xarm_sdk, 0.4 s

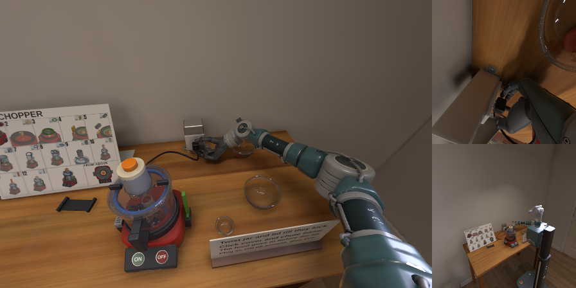R 678 -18 61, 27 96 1, -4 2 -100, 43, tips 14 19 124, 24 77 126, 7 77 125, -10 40 65, -22 39 59. Base. Camera 137 -15 553, 74 -11 -67, -15 -99 0
arm.set_servo_cartesian([677.7, -17.7, 61.2, -89.3, 2.5, -15.8])
arm.set_gripper_position(377)
arm.move_thumb(14.4, 19.3, 124.3)
arm.move_index(24.1, 77.1, 125.6)
arm.move_middle(6.8, 76.6, 125.0)
arm.move_ring(-9.9, 40.2, 64.8)
arm.move_little(-21.8, 39.4, 58.9)
base.move(0.0, 0.0, 0.0)

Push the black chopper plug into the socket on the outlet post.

arm.set_servo_cartesian([650.7, -18.4, 59.0, -89.4, 2.8, -15.8])
arm.set_gripper_position(388)
arm.move_thumb(14.3, 18.7, 124.4)
arm.move_index(24.1, 74.1, 125.6)
arm.move_middle(5.8, 82.4, 126.0)
arm.move_ring(-9.9, 40.2, 65.8)
arm.move_little(-21.5, 39.5, 59.1)
base.move(0.2, 0.0, 0.0)
